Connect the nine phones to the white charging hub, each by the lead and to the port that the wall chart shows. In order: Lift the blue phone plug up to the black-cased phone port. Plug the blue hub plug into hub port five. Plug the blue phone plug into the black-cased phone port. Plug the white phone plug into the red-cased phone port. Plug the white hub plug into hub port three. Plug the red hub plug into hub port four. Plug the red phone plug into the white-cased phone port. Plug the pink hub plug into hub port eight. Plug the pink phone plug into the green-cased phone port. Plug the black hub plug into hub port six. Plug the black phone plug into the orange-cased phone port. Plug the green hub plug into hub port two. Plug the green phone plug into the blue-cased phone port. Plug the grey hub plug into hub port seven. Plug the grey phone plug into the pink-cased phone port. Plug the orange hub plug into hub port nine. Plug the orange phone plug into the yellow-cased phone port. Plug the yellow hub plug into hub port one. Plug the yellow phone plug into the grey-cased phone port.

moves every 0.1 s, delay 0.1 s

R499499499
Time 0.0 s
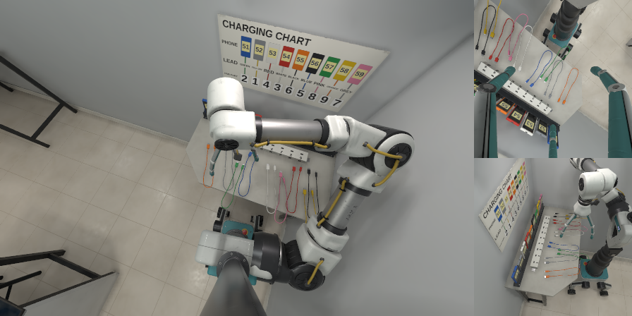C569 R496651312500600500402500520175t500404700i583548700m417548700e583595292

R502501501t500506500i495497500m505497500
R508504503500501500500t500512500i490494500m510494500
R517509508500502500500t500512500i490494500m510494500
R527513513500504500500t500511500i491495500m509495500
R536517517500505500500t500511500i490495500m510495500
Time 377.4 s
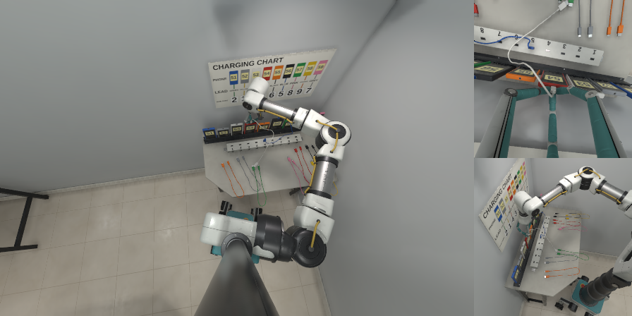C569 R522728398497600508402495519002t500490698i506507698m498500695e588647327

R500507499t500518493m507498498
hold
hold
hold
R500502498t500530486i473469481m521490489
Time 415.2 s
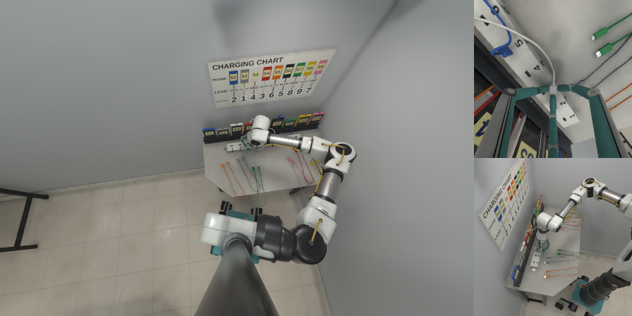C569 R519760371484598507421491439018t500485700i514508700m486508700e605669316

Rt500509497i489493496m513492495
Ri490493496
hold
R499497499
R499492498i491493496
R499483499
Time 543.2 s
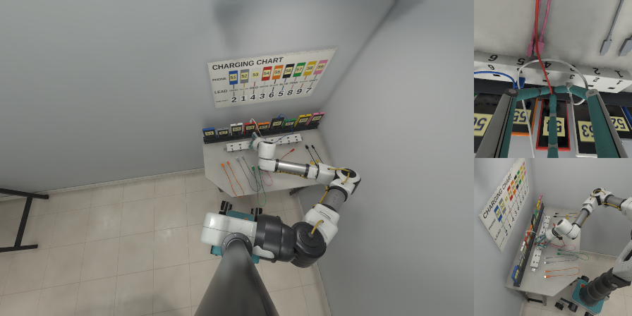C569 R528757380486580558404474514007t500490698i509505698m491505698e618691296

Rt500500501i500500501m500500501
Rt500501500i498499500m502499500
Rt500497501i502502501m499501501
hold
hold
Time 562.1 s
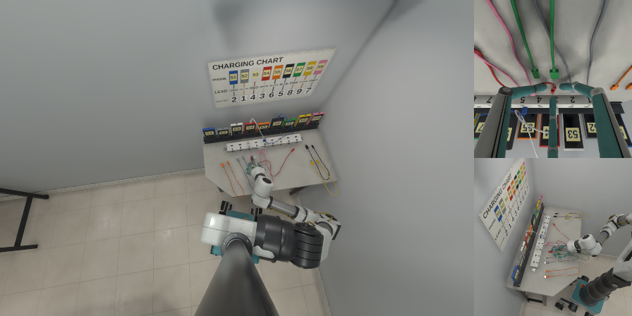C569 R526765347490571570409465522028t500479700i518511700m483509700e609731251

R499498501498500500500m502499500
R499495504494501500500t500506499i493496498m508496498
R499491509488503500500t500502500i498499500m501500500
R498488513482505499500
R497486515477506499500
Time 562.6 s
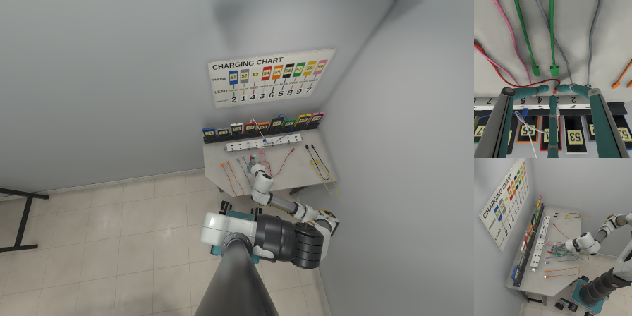C569 R526764348491576564410467527019t500483699i514508699m487508699e608731255

R497485515475506499500i501501500
R497485515474506498500e473493559
R498485515475506498500e477484560
R497485515477506497500e485475559
R498487513480506498500e493470551
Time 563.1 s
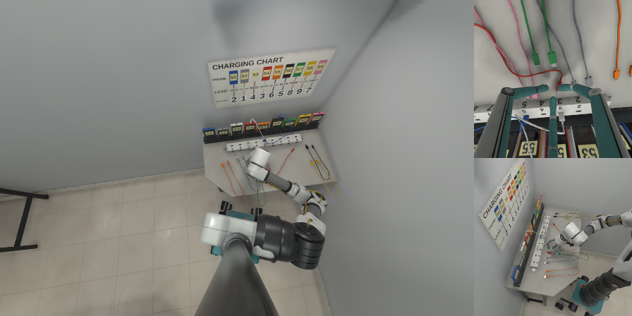C569 R526759353497594533412481545023t500482700i516509700m485509700e597729278

R498491509485504498500e498474537
R499495504e501485520
Re502494507
hold
hold
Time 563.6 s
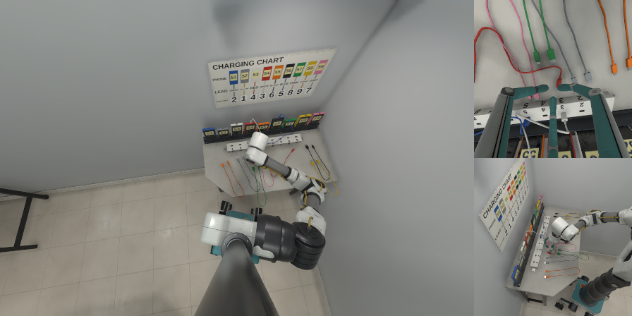C569 R527757355500598517414491551023t500482700i516509700m485509700e595720293

hold
R496499499500503500500e500498502
R494499498500507500500e499496505
R489499498500512500500e497494509
R487499498500515500500e495492512
R487499498500515500500e495492512
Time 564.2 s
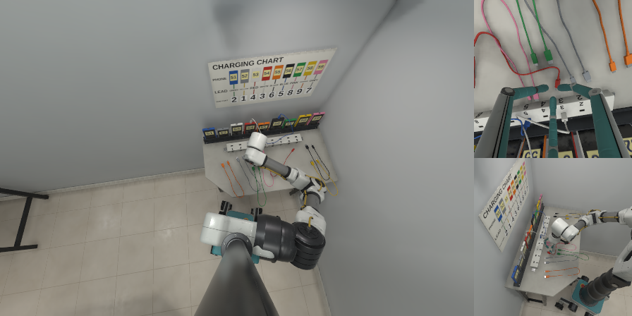C569 R525757354501598517418491557023t500482700i516509700m485509700e594719294

R489499498500512500500e497493509
R493499498500507500500e499496505
R496499499
hold
hold
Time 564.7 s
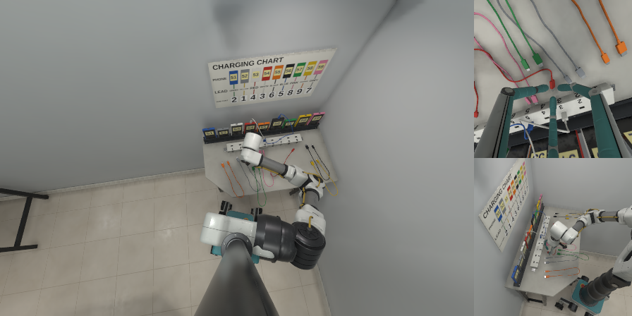C569 R522757354504598517428491569023t500482700i516509700m485509700e592717298

R499505499500497500500t500498500i502501500m498501500e506497499
R499511499500494500500e511493499
R499516499500492500500e516488501
R498517499500491500500e518485502
R499515499e515486503
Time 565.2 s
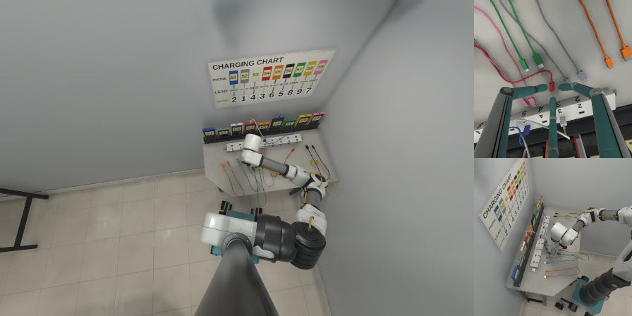C569 R521761354503598517424491564027t500480700i517510700m483510700e595715298

R499511499e512489502
R500508499e508494500
R501507499
R503506499
R504505498
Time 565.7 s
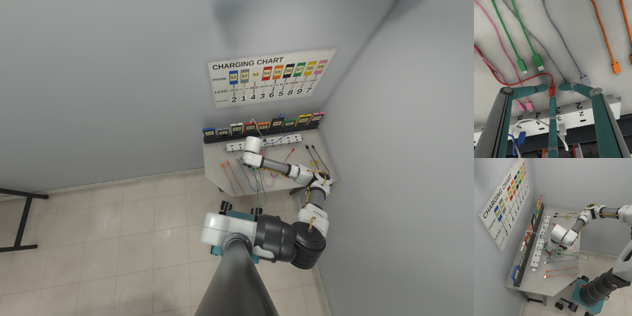C569 R522766354503599517421492561027t500480700i517510700m483510700e599711299

R504503498
R503503498
R503503499
R502504499
hold
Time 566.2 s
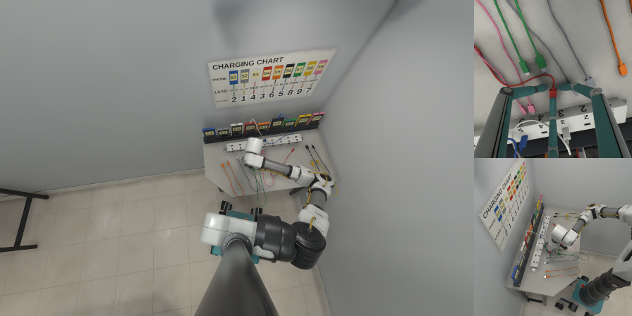C569 R524768353502599517421491561027t500480700i517510700m483510700e601711298

R499502499
hold
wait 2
R499501500t500502499i497498499m502499499
R499502501t500506498i492495498m507495498
R499502502t500510497i488493496m512493496
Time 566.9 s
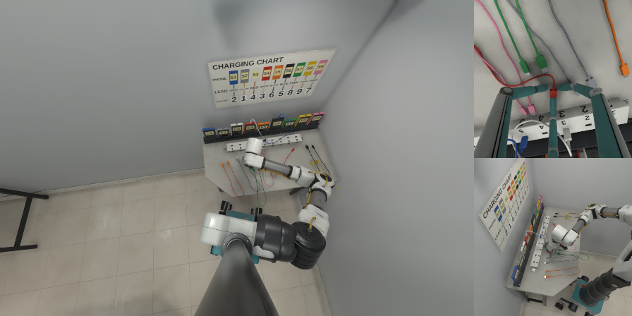C569 R524768354502598517421491561021t500483698i514508699m485509698e601712297

R499501502
Rm509495498
R499501500t500504499i493496498m507496499
Ri494496498m506497499
Rt500506499i492495497m508496498
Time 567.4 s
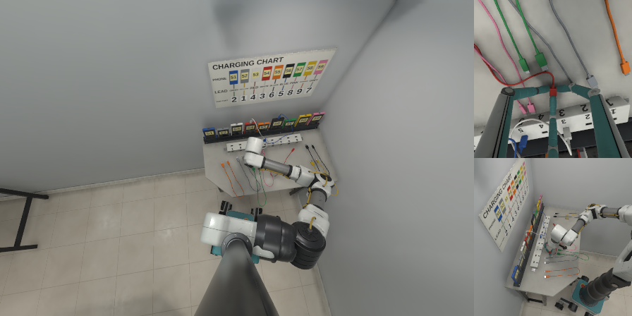C569 R524768355502598517421491561016t500486698i512507698m488507697e601712298

Ri491494497m508495498
Rt500507498m509495498
hold
R499500499i490494497
R499496499
R499489499
R499479499
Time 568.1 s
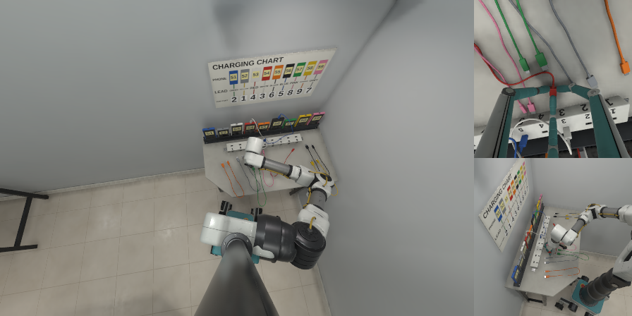C569 R524768354502599517421491561015t500486698i512508698m488507698e601711298

R498476499
hold
hold
R499498499
hold
hold
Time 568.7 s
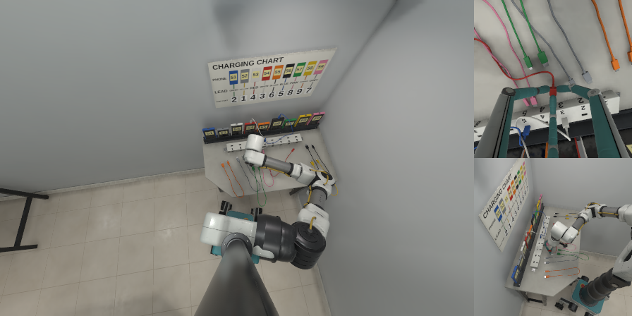C569 R524761354502599517421491561015t500486698i512508699m488507699e600709300

R496498501505496500500t500506499i492494497m508495497
R492497502511492501500t500505499i493495498m507496498
R486496503519487501500m506496498
R483494504525485501500
R480494505528484500500i493496498m506497498
R480495507527484500500t500505499i494496498
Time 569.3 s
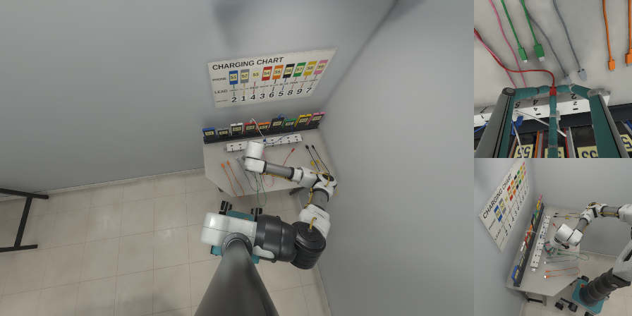C569 R520760357497592539413479545015t500486698i512508699m488507699e604711295

R480497510520488500500
R482500514512493500500m505497498
R484503517506497500500
R487506516
R491506511t500504499
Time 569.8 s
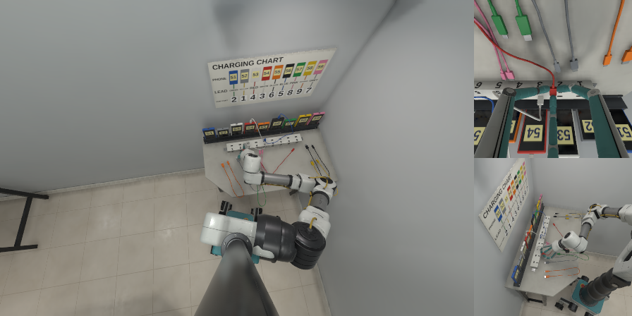C569 R512759364491581558408471527015t500486699i512508699m488507699e603713294

R495506505
hold
hold
hold
R499501499502500500500t500503499i496497498m504498498
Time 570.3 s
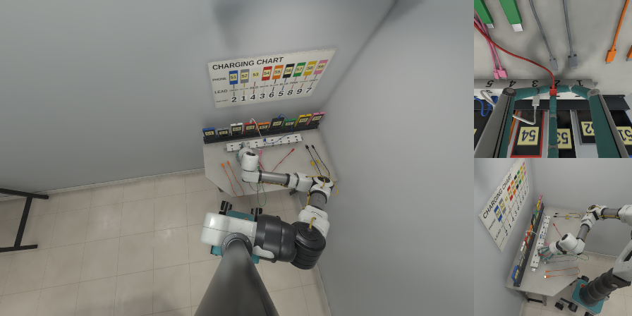C569 R510761367491581558408470527015t500486699i512508699m488507699e601714295

R499502498505500501500i497497499m503498499
R500503497509500501500t500502499i498497499m502499499e508504488
R500504496512500502500t500502500i498498500
R500505496513500502500m501499500
R499506496514500502500t500501500i498498500
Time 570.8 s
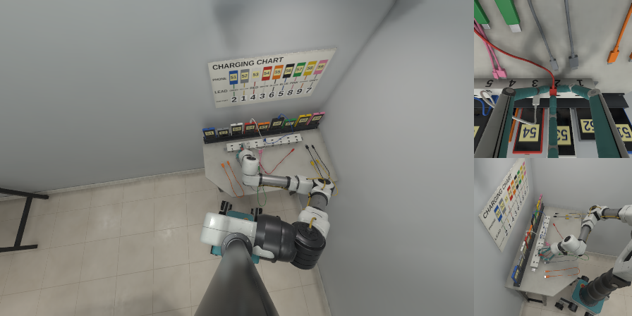C569 R510761367490575565409467524016t500486699i512508699m488507699e603716292

R500507496515500502500i499498500m501499500
R500507497515500502500i500498500
R500507497513500502500
R499506498511500502500i502497500
hold
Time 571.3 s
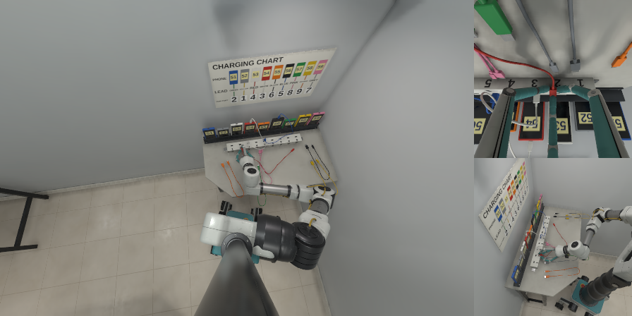C569 R510762366487559580410460516016t500485699i511509698m487507699e605721283

hold
Ri500498500
Rm502499499
hold
hold
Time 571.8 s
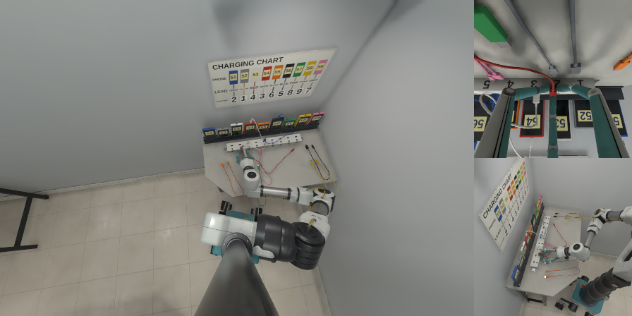C569 R510763366487555583410458513016t500486699i513507699m487507699e605722280

Ri498500500
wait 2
R499499500498500499500i499500500
R499498500496500499500t500499500i500501500m500500501
R499497501493500498500t500498501i501501501m499501501
R499496501491500498500t500498501i502501501
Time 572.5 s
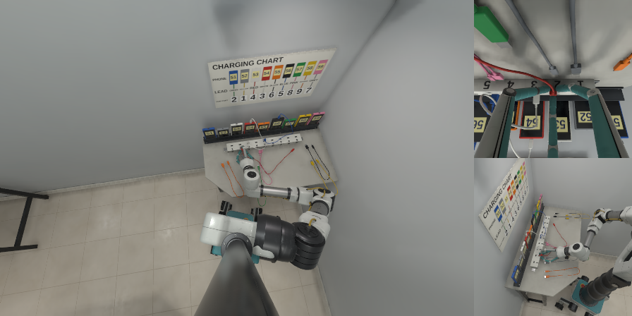C569 R510763366487556582410459514016t500486699i512507699m487507699e605722281

R498495502489500498500i502501500
R498495502488500498500i501501500m499500500
R498495502488500498500e498488518
R498496501489500498500
hold
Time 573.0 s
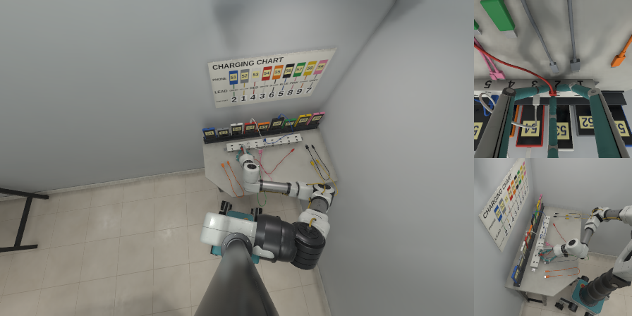C569 R510762366489568572409464520019t500484700i514508700m486508700e604719287

R499498500
hold
Rm501500500
hold
hold
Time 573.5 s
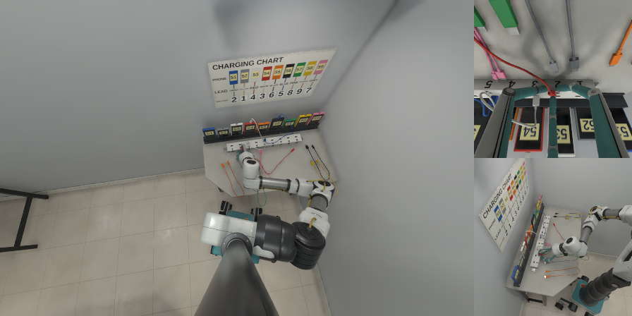C569 R510762366489573568409466522020t500484700i514508700m486508700e603717290

R499495499t500498500i501501500m498501500
R499492499499500500500
R499487500497500499500i501501500m499501500
R499486502495499498500
R498485505489497496500
R498486508483495495500
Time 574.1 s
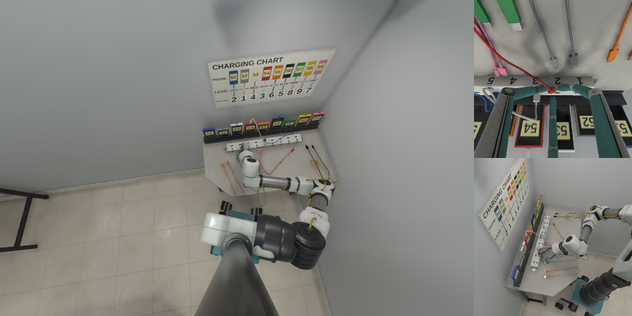C569 R510758367490575565408468523023t500482700i515509700m484509700e603714293

R498486510478494494500
R498487510476493494500
R498487510475493494500
R498488510476493495500
R498489509478493495500
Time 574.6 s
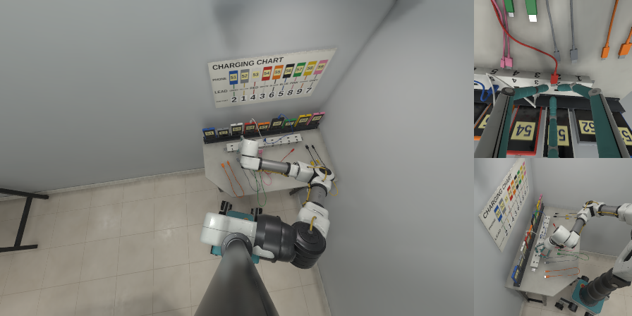C569 R510755369492591540404482523023t500482700i515509700m484509700e598705305

R497491507482494497500
R498493504488496498500
hold
hold
hold
